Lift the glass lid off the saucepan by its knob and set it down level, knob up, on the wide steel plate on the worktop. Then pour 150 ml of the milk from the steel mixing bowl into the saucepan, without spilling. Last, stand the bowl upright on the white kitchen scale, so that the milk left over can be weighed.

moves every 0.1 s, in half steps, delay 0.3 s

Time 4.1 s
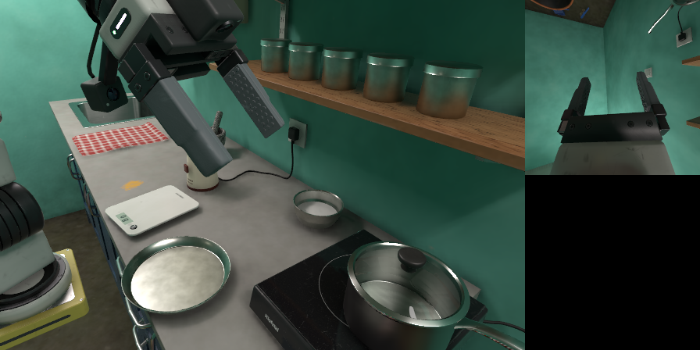C527 R497522298560574469542503591068

hold
R503504503498496501500
R510508509493490505500
R513512512490484506500
R513512512490484506500
R513512512490484506500
R514514514490482506500
R518516517488478507500
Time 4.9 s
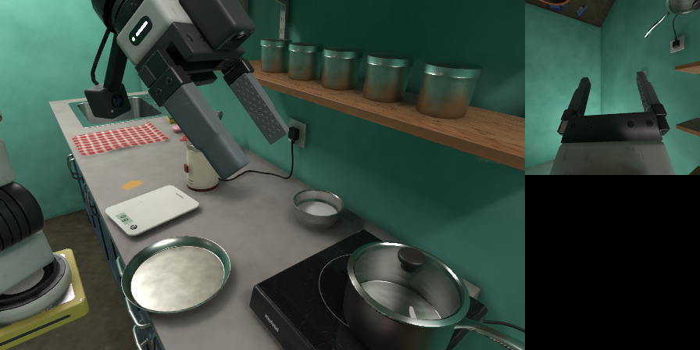C527 R499524300560574470535509593068

R524520521485474511500
R526522522481470512500
R526524522481468512500
R525524524481470512500
R525524524480470510500
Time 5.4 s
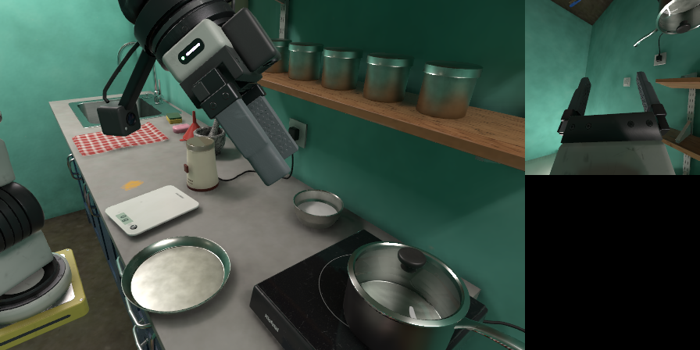C527 R504529304560575473514523596068

R525524524480470510500
R524522522483470511500
R526522522483470511500
R526524522481468512500
R524524522481468512500
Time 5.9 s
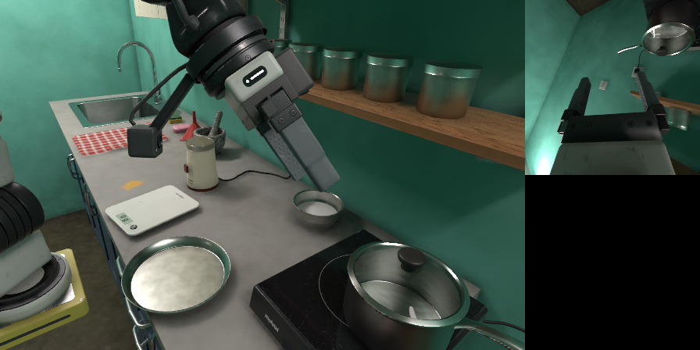C527 R511535311559577477484539591068

R524522522481470512500
R525522524481470512500
R525524524481470512500
R526524522481470512500
R526524522482470509500
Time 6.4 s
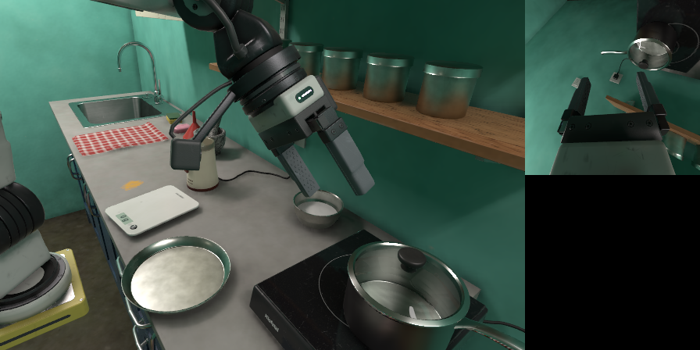C527 R518541317557580480456550574068

R524524522483468511500
R524522522481468512500
R524522522481470512500
R524524522481470512500
R526524522480470510500
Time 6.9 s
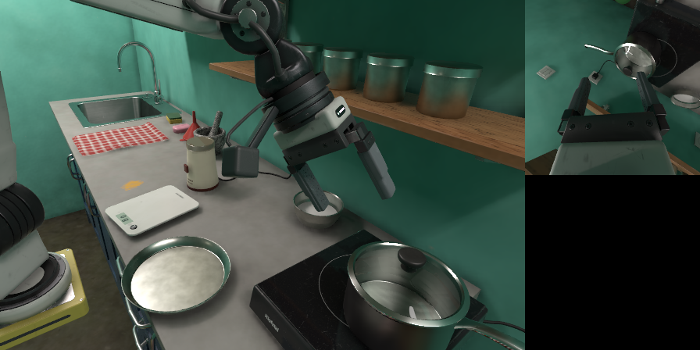C527 R524547323553583482432555549068

R525524520480470510500
R524524522483470511500
R524522522483470511500
R524524522481470512500
R526524522481468512500
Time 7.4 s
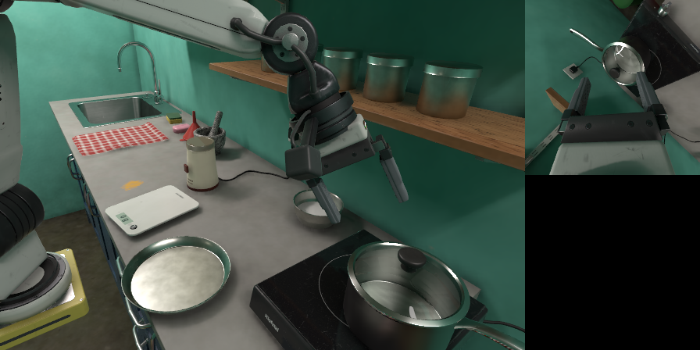C527 R531554329550584481417553518068

R526522522481468512500
R524522522481470512500
R524524522481470512500
R525524520482470509500
R526522522482470509500
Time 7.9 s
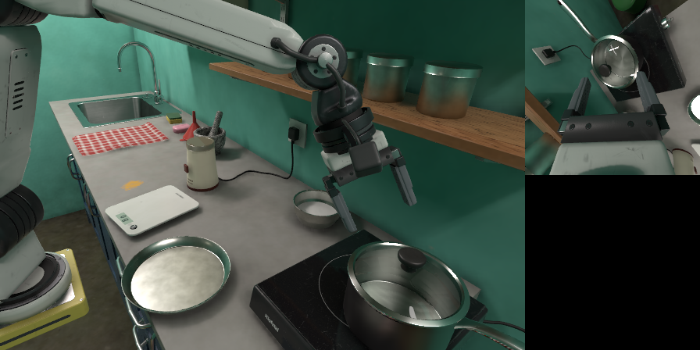C527 R538560335546587480411544485068

R524522521481470512500
R524524522481470512500
R526524522481470512500
R526522522481468512500
R524522522483468511500
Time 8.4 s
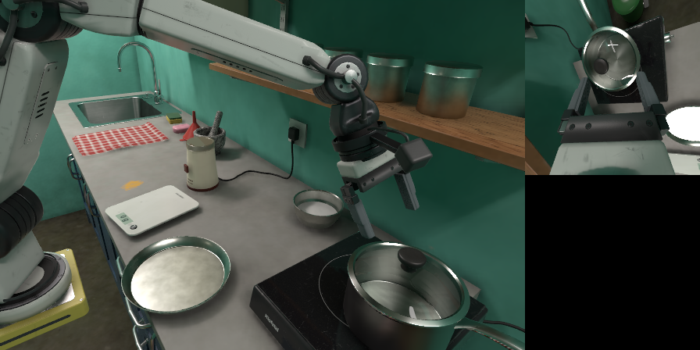C527 R544566340543588477416529454068

R522520517484472509500
R519518514486478508500
R516514513488482507500
R513512512490484506500
R513512512491484506500
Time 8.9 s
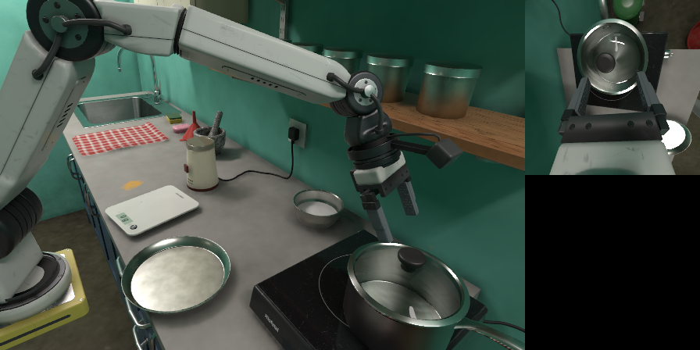C527 R551572345541588474430512430068

R513512512491484506500
R510510509493488503500
hold
R500500500498500501500
R500500500
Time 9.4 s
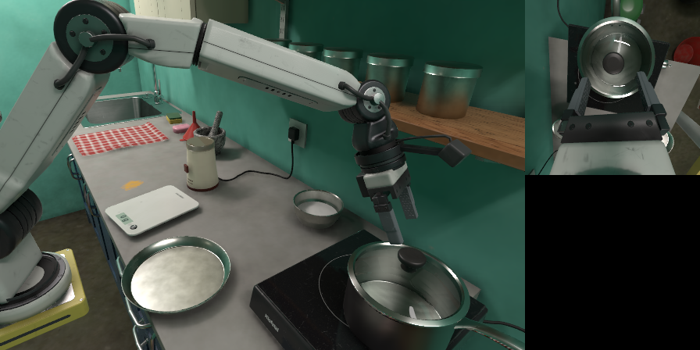C527 R554575349539588472441501419068

hold
hold
R503508497
R508520493
R514536488
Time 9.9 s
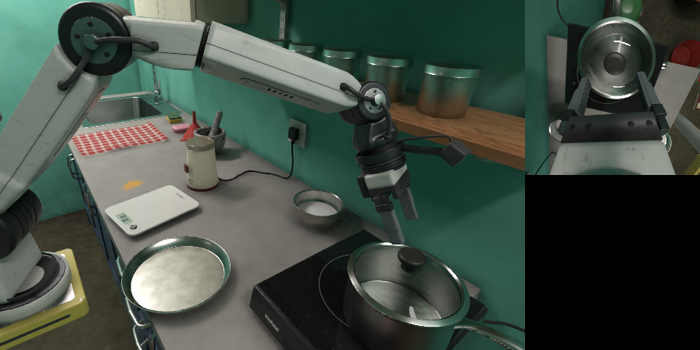C527 R555575349539587471442500419068

R519550484500498500500
R519552484
R516540487
R510524492
hold
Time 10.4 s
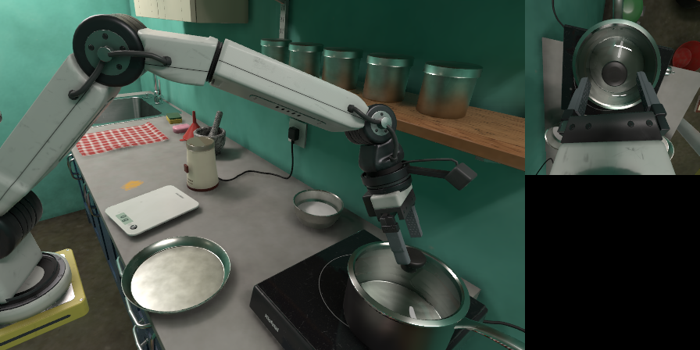C527 R558584346539587472442500418068

R502502499
R500500500500500500460
R500500500500500500460
R500498500500500500460
R501500502500500500460
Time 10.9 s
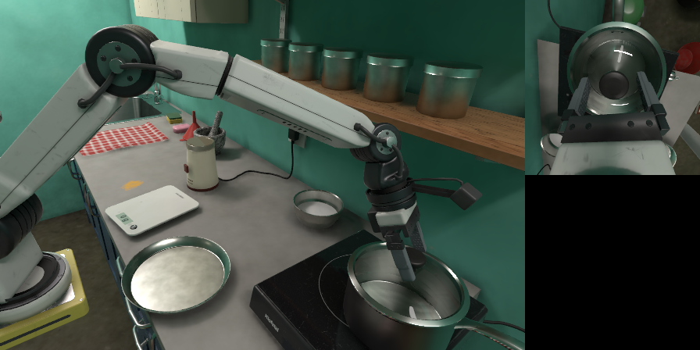C527 R560588345540587472442500418066

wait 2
R501484502
R499468503
R489448505
R473444509
R449458519500502500500
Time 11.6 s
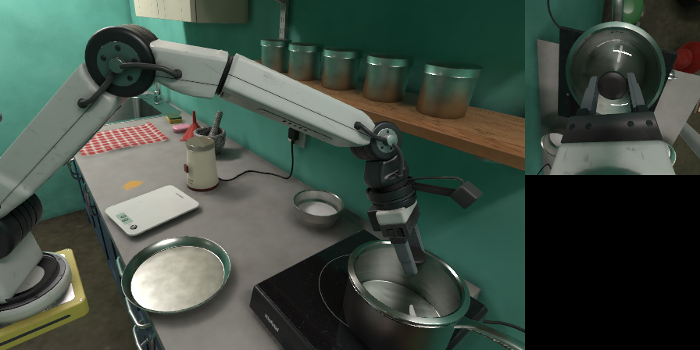C527 R560587345539588472442500418040

R424480527500504500500
R410494533500504500500
R402500536500504500500
R400502536500506500500
R399502537500506500500
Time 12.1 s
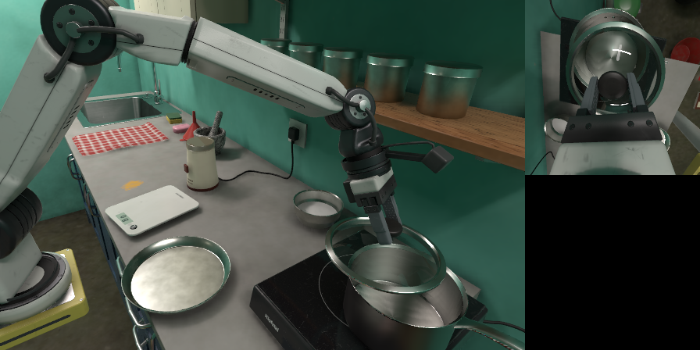C527 R547577349539587471441500419040

R400502536500504500500
R400502536500504500500
R400502536501506502500
R400502536
R400502536500504500500
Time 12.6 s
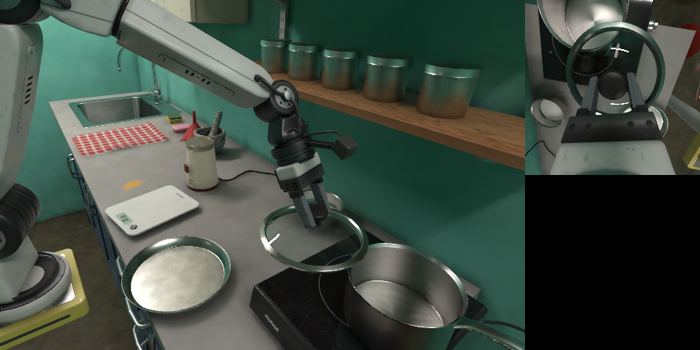C527 R521578359538587470438500422040

R400502536500506500500
R401500538
R401500538500504500500
R399502537500504500500
R400506536501506502500
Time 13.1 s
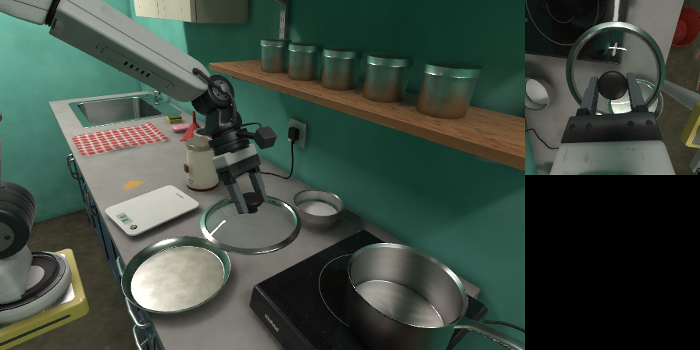C527 R494579368537587468434500425040

R402518536501506502500
R409532535
R421554530500504500500
R438576523
R461592516
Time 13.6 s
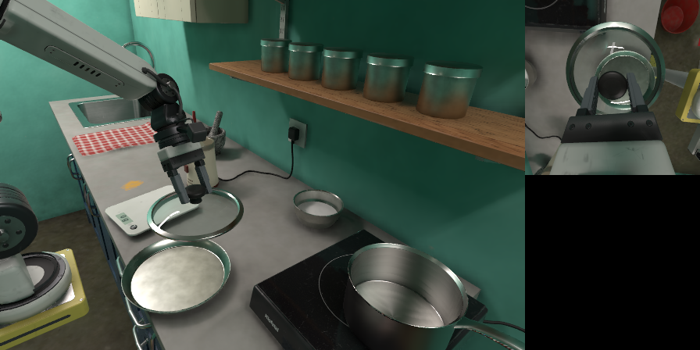C527 R468582378535587467431501428040

R480600508
R491598504
R496590502
R498566501
R500542500
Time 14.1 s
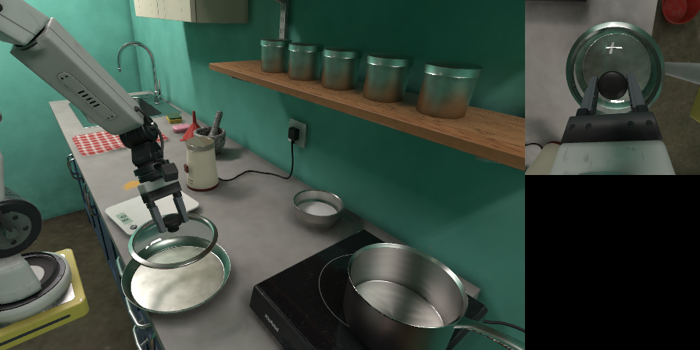C527 R456604382535587466430500429040

R501520502
hold
hold
hold
R500508500
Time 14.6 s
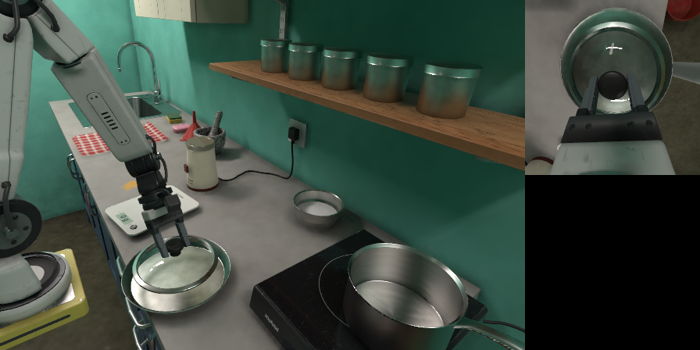C527 R456617382535587466430500429040

R500518500
R503524501498502501500
R503526501
R503526501
R500522500
R501512502
